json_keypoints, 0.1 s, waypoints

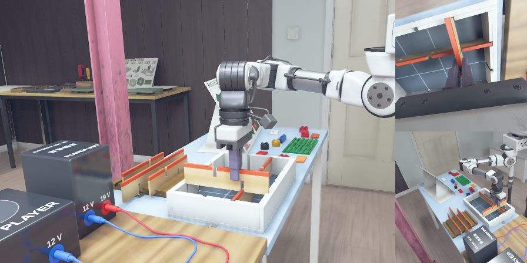R 489 293 96, 0 0 -100, -24 97 0, 5. Base. Camera 51 938 385, 63 -74 -23, -77 -64 -4
{"arm": {"points": [489.4, 292.7, 215.8, 492.4, 280.8, 95.8, 486.4, 305.1, 95.8]}, "base": [0.0, 0.0, 0.000]}

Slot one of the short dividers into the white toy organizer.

{"arm": {"points": [489.8, 292.6, 201.1, 491.8, 283.2, 81.1, 487.1, 302.8, 81.1]}, "base": [0.2, 0.6, 0.000]}
